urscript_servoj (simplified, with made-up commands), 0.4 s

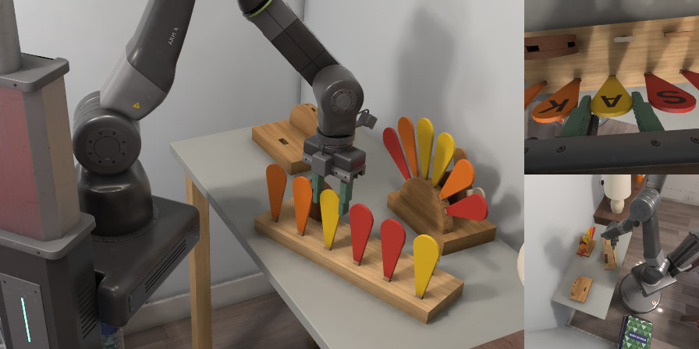R joints 56 34 104 0 41 143, 227 -371 136, 0 0 -100, -34 -94 0, 50. Torso joints 481. Base. Camera -984 -744 934, 79 34 -51, 40 -92 1
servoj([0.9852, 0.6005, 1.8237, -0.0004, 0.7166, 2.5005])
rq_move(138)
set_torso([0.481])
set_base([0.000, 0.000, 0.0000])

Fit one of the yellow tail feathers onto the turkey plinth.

servoj([0.9853, 0.5688, 1.8201, -0.0034, 0.7478, 2.5032])
rq_move(161)
set_base([0.000, 0.000, -0.0001])
